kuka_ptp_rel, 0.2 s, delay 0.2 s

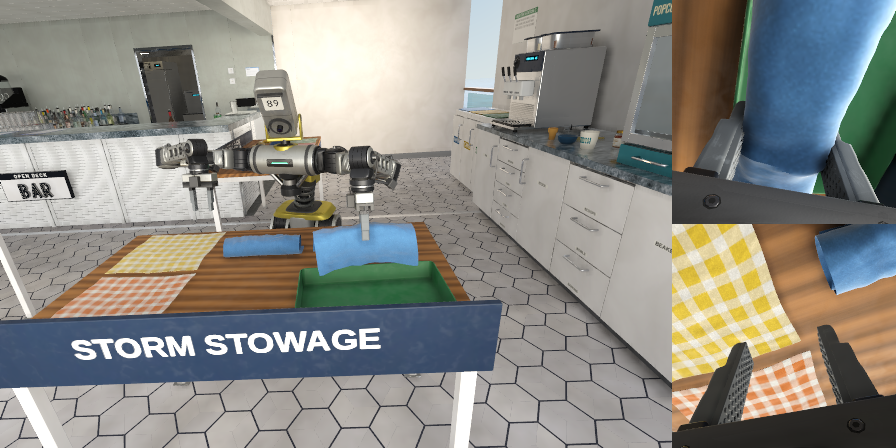R joints 102 45 -82 112 96 -96 57, 424 -159 982, 17 3 -98, -18 98 0, 50. L joints 89 58 -65 68 75 -103 -64, 526 461 976, 16 6 -99, 93 33 17, 49. Torso joints 321. Base. Camera 1406 693 1377, -87 -31 -38, -31 95 -6

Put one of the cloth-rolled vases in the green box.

R: PTP_REL {A1 -0.26, A2 0.07, A3 -0.15, A4 0.11, A5 -0.26, A6 0.24, A7 -0.01}
L: PTP_REL {A1 -0.97, A2 -0.35, A3 -1.51, A4 -1.24, A5 0.30, A6 3.35, A7 -0.29}
L: GRIP(44.0)
SET_torso({t1 2.2})
